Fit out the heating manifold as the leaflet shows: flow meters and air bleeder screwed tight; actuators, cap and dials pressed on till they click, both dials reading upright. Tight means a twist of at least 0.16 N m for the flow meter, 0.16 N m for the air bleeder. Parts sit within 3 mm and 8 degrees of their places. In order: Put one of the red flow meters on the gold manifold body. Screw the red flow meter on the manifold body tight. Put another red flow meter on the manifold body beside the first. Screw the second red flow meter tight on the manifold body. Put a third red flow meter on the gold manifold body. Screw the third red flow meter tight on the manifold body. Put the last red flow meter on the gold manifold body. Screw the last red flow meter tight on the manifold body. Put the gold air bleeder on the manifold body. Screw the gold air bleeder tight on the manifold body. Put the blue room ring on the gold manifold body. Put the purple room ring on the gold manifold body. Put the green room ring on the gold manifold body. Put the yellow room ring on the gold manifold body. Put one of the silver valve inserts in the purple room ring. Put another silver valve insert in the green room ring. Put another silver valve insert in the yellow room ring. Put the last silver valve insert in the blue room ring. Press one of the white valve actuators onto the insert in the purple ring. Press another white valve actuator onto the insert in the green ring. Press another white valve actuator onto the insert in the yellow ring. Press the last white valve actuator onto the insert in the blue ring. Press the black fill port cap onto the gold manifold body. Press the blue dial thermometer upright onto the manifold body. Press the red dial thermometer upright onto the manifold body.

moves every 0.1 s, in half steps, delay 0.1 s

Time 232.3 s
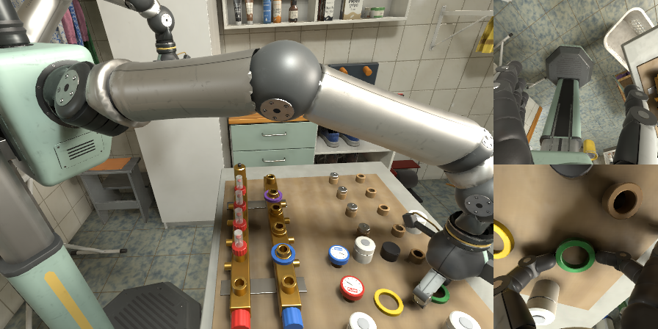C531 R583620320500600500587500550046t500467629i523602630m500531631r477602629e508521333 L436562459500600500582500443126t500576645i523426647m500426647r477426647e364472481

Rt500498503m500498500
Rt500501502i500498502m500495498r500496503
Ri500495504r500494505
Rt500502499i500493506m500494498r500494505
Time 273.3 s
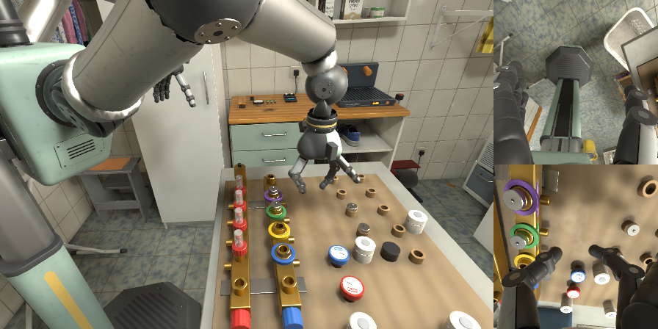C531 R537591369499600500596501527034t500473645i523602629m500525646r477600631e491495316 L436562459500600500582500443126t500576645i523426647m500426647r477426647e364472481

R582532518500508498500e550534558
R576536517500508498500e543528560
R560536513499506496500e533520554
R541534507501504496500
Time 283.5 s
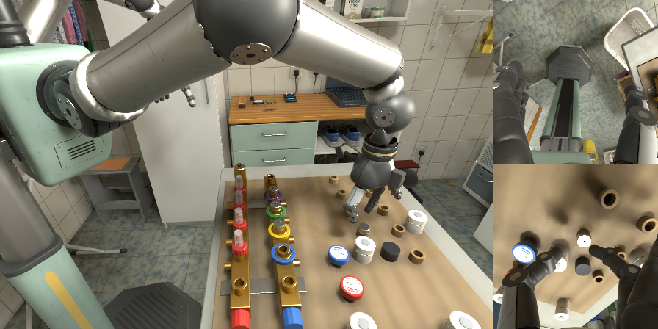C531 R560601356499600500582501557034t500473645i523601631m500525646r477602629e498501323 L436562459500600500582500443126t500576645i523426647m500426647r477426647e364472481

R502506502500498498500
hold
hold
hold
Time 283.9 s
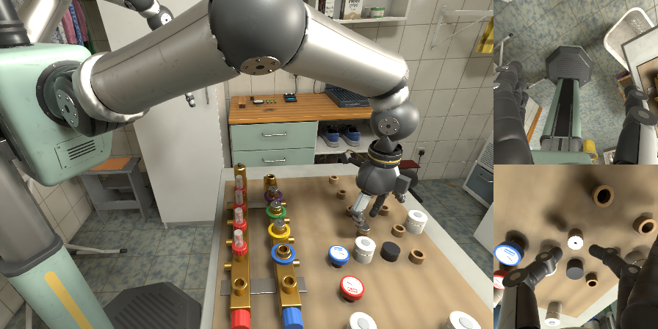C531 R563604356500600500581500558034t500473645i523601631m500525646r477602629e500504325 L436562459500600500582500443126t500576645i523426647m500426647r477426647e364472481

R498498498
R498502498
R496512499
R495522497
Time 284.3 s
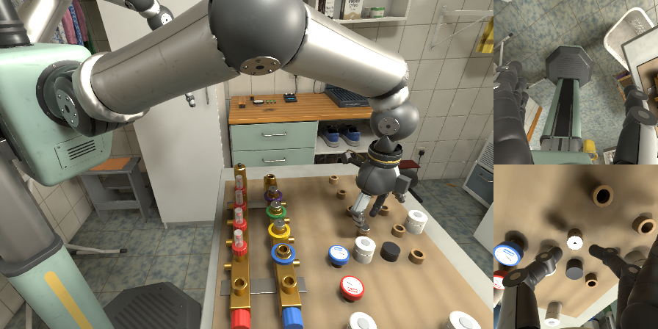C531 R563604356500600500581500558034t500473645i523601631m500525646r477602629e500504325 L436562459500600500582500443126t500576645i523426647m500426647r477426647e364472481

R495526497
R498524498
R498516498
R496510499
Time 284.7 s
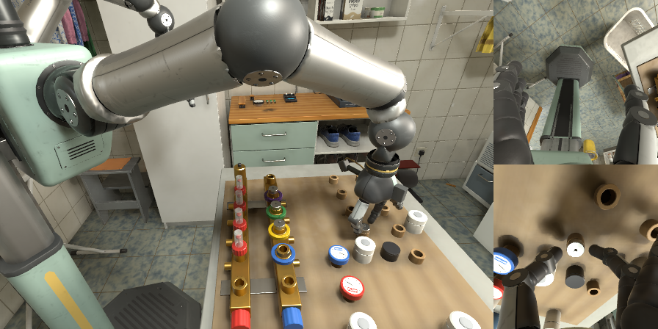C531 R563610356500600500581500558034t500473645i523601631m500525646r477602629e501507324 L436562459500600500582500443126t500576645i523426647m500426647r477426647e364472481

hold
hold
hold
Rt500503500i500502498m500498500
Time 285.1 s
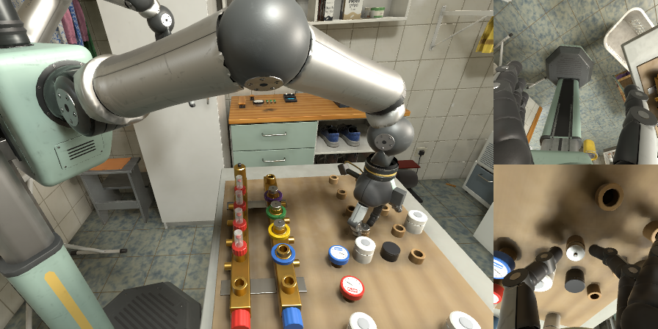C531 R563612356500600500581500558034t500473645i523601631m500525646r477602629e502508324 L436562459500600500582500443126t500576645i523426647m500426647r477426647e364472481

Rt500505500m500495500
Rt500505500
Rt500505500m500495500
Rt500505500m500495500
Rt500501500m500499500
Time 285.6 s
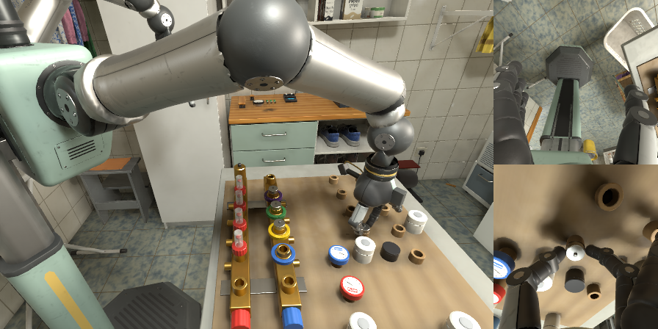C531 R563612356500600500581500558023t500478645i523600632m500520646r477602629e502508324 L436562459500600500582500443126t500576645i523426647m500426647r477426647e364472481

Rt500504499i500502498m500494498r500499501
Rt500508497i500499501m500488495r500496504
R496496499t500511496i500495504m500484494r500493506
R496488499i500493505r500493506
R496478499i500493505r500493505
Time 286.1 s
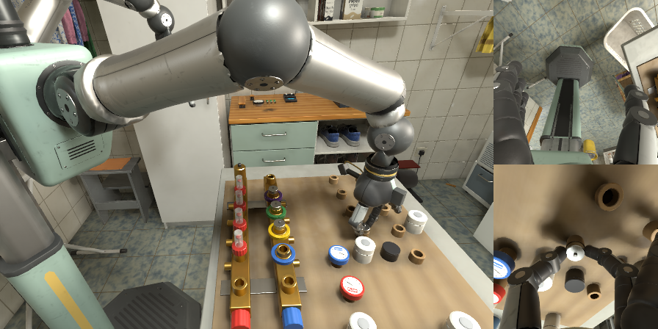C531 R563612356500600500581500558020t500480645i523598634m500518646r477599632e502508324 L436562459500600500582500443126t500576645i523426647m500426647r477426647e364472481

R496468499i500493505r500493505
R489460496500504500500i500493504e490472502
R463450484500514500500i500494504r500493504e471456480
R436448472500524500500e454452459
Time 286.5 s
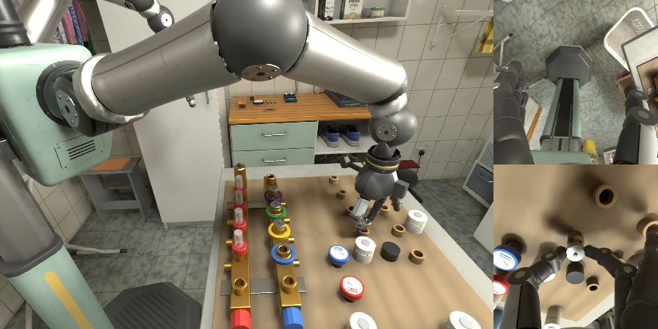C531 R562606356500600500582500557019t500480645i523589640m500517646r477591639e500504324 L436562459500600500582500443126t500576645i523426647m500426647r477426647e364472481

R415452462500530500500i500496502r500495503e440454446
R406460456500532500500i500498501r500494503e432458444
R403466454500530500500e428462447
R404470456500530502500i500498501e425464452
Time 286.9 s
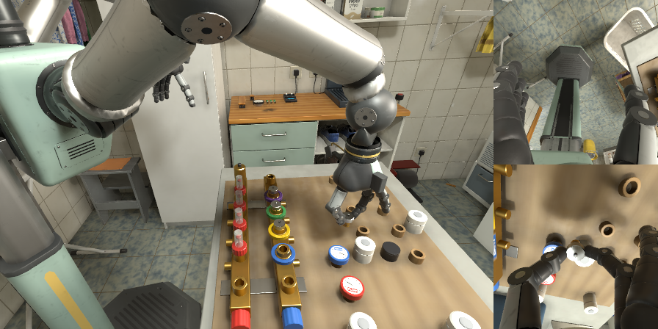C531 R546596349501600500592499539019t500480645i523583643m500517646r477584642e486493313 L436562459500600500582500443126t500576645i523426647m500426647r477426647e364472481

R404474456500530502500r500496501
R406478456500530502500
R408484458500530502500
R420492463500526502500e434502462
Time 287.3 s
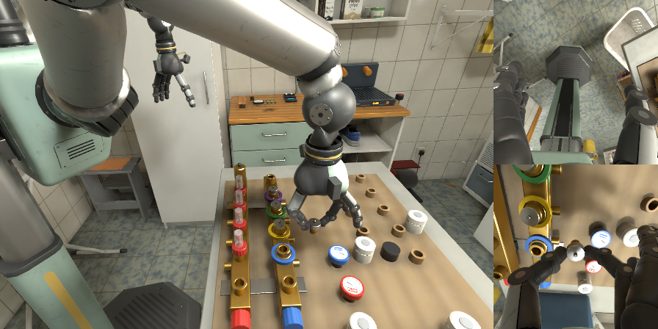C531 R525591339501600500599499517019t500480645i523582644m500517646r477578645e468486302 L436562459500600500582500443126t500576645i523426647m500426647r477426647e364472481

R440504473498518502500e456526461
R461510484498512500500e476532469
R482508492
hold
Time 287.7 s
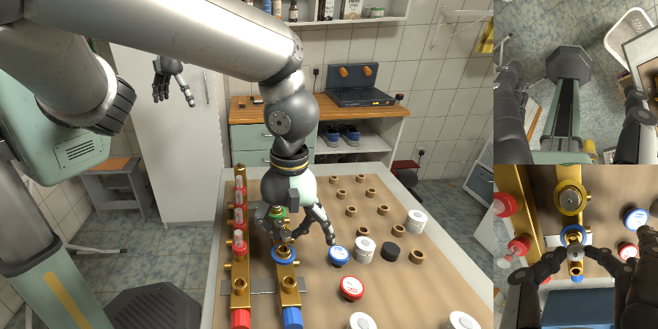C531 R512591333501600500600499502019t500480645i523582644m500517646r477578644e456489294 L436562459500600500582500443126t500576645i523426647m500426647r477426647e364472481

hold
R496498501
hold
R496504499
